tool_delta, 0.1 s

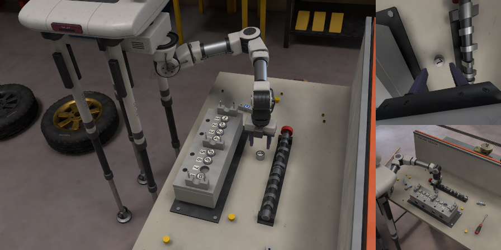R 162 1098 1044, 0 100 1, 94 1 -34, 54. Base. Camera 1997, -7 68 73, 99 11 0

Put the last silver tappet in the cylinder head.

R500501513500500500500 B500500500
